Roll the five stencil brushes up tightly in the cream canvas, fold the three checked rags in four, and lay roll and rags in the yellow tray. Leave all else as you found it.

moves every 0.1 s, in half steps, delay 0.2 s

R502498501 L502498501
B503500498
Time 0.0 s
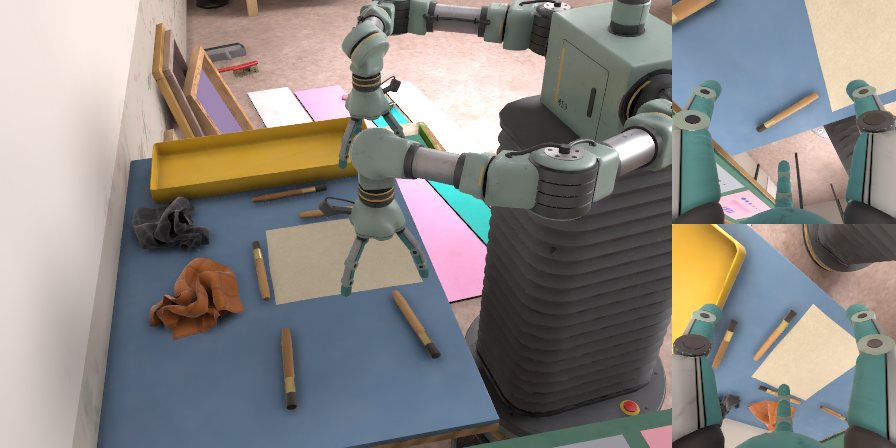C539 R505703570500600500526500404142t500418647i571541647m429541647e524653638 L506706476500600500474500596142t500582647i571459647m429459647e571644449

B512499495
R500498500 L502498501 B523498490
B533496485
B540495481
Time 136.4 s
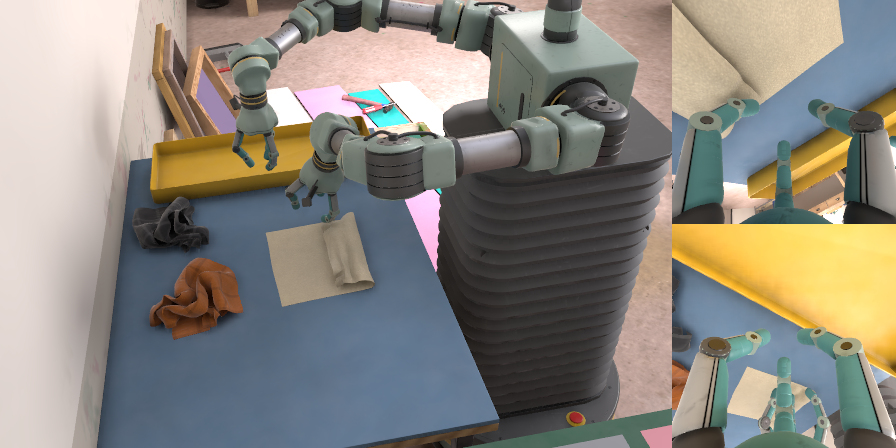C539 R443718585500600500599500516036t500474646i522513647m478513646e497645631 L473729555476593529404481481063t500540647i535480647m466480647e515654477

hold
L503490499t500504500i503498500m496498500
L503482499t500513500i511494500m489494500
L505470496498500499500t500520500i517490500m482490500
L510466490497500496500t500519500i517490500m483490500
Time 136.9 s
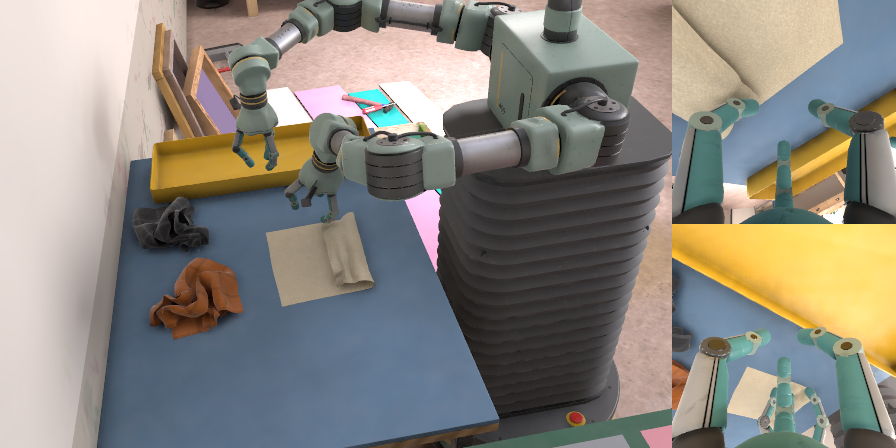C539 R443718585500600500599500516036t500474646i522513647m478513646e497645631 L473729555476593529404481481065t500540647i535480647m465480647e515654477

L518470480494500494500
L525480471490500492500
L529488464487500491500
L531490460487500491500e507472492
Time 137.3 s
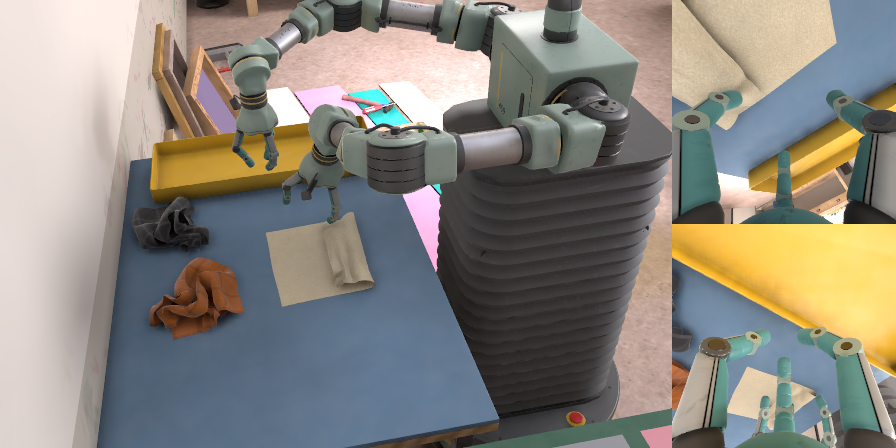C539 R443718585500600500599500516036t500474646i522513647m478513646e497645631 L474724554478594527403482481107t500562647i553469647m447469647e515650476

L532492458488500489500
L532494458488500489500
L533494461488500489500
L533494461488500489500
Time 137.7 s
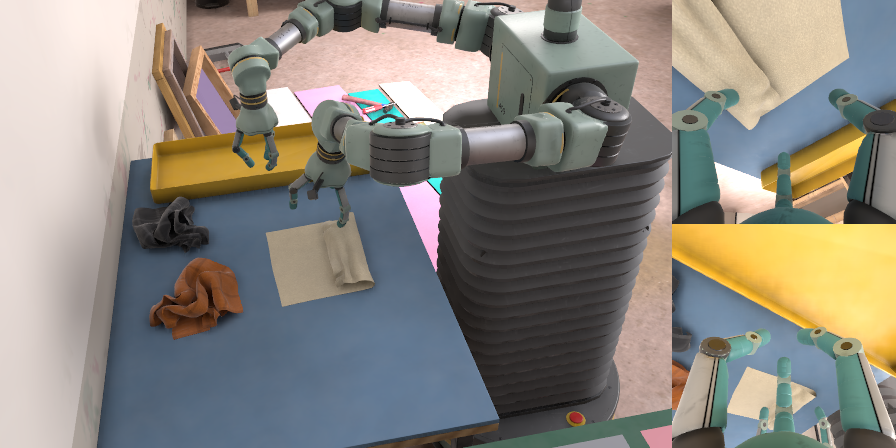C539 R443718585500600500599500516036t500474646i522513647m478513646e497645631 L479723547483597520402487482111t500563647i555468647m445468647e517645474

L533494461487500491500
L531496460487500491500
L531500460487500491500
L531508460488500489500
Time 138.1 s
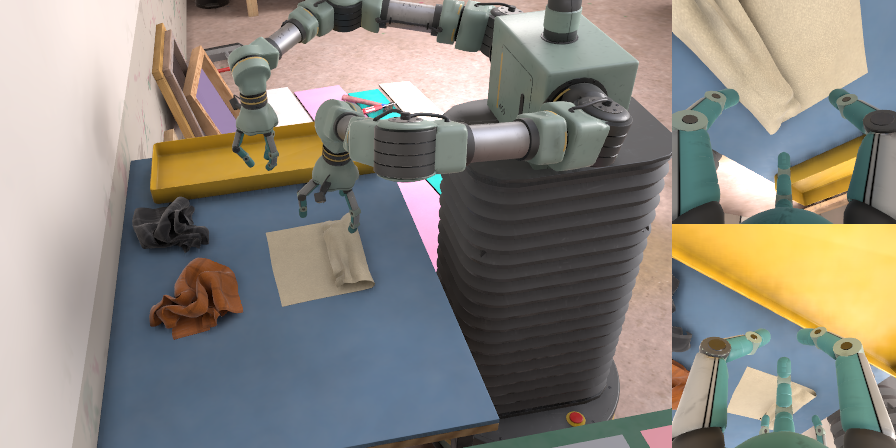C539 R443718585500600500599500516036t500474646i522513647m478513646e497645631 L485723540490599513402492483111t500563647i555468647m445468647e518641471

L528512461490500490500
L527516463490500492500
L526520464492500493500
L525526468492500493500
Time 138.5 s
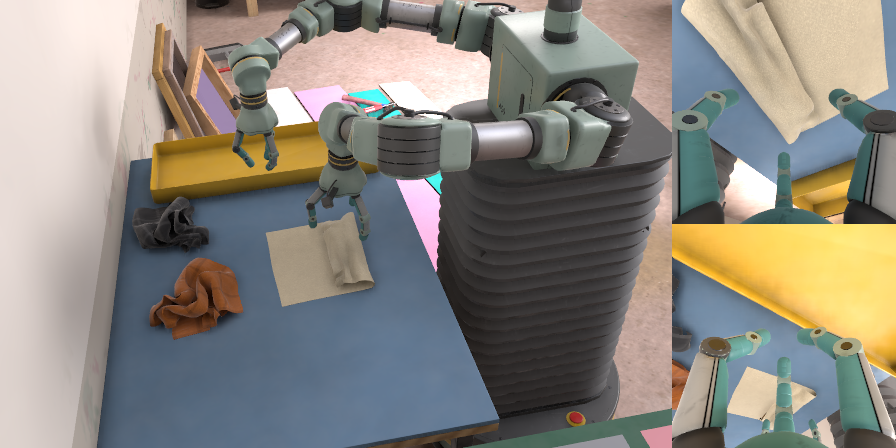C539 R443718585500600500599500516036t500474646i522513647m478513646e497645631 L490724532496600505401497484111t500563647i555468647m445468647e519640469

L517534477
L510542485
L506540494498500499500
L504536497
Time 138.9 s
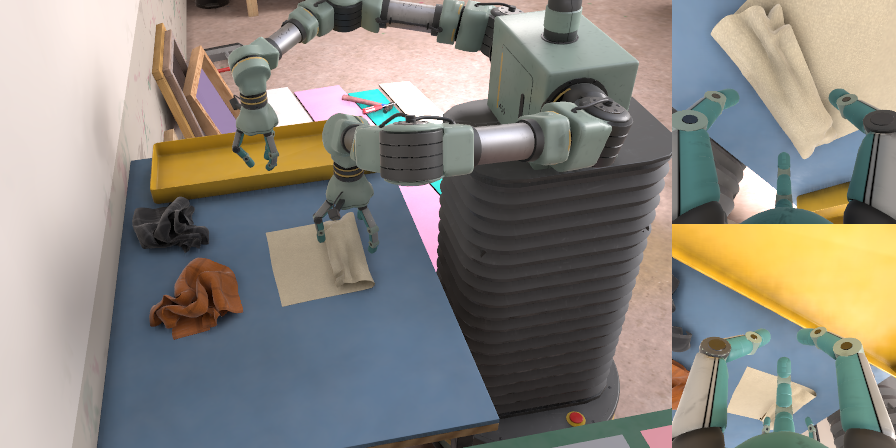C539 R443718585500600500599500516036t500474646i522513647m478513646e497645631 L494729527500600501401500484111t500563647i555468647m445468647e520641467

L502526501
L502520501
hold
L503502499
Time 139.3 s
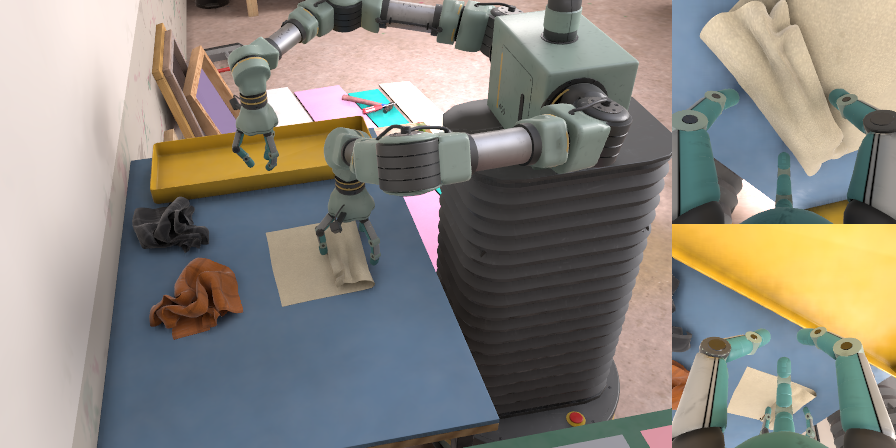C539 R443718585500600500599500516036t500474646i522513647m478513646e497645631 L495736526500600500401500484111t500563647i555468647m445468647e519646467

hold
hold
Lt500494500i497502500m504502500
L502494501
L500492500i497502500m504502500
